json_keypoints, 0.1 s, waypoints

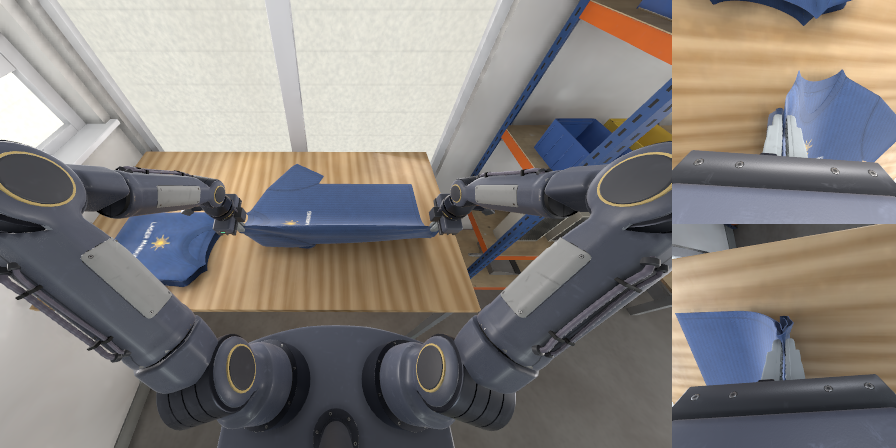R 476 -316 134, 23 0 -97, -97 0 -23, 4. L 475 306 134, 23 0 -97, 97 0 23, 4. Base. Head 0 54. Camera 45 0 754, 58 0 -81, 0 -100 0
{"right": {"points": [449.2, -316.0, 251.1, 487.6, -316.1, 136.8, 464.7, -316.1, 131.5]}, "left": {"points": [447.5, 306.4, 251.3, 486.6, 306.0, 137.1, 463.0, 306.1, 131.6]}, "base": [0.0, 0.0, 0.000], "head": [0.000, 0.950]}

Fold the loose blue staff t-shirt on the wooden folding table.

{"right": {"points": [431.9, -316.0, 233.8, 472.4, -316.1, 120.4, 451.5, -316.1, 115.0]}, "left": {"points": [432.5, 305.8, 234.3, 471.7, 305.6, 120.4, 451.4, 305.7, 115.3]}, "base": [-0.3, 0.1, 0.000], "head": [-0.014, 0.941]}
